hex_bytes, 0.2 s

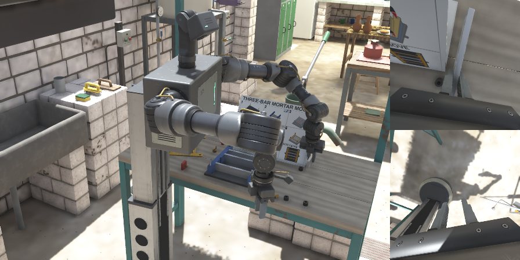R 231 862 1154, 0 100 0, 20 0 -98, 32. L 589 1017 1793, 13 96 23, 87 0 -49, 12. Base. Camera 1933, 0 43 90, 100 -1 0

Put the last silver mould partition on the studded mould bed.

800800800800800800B5C7B08386ED81481C7CAFFF800800800
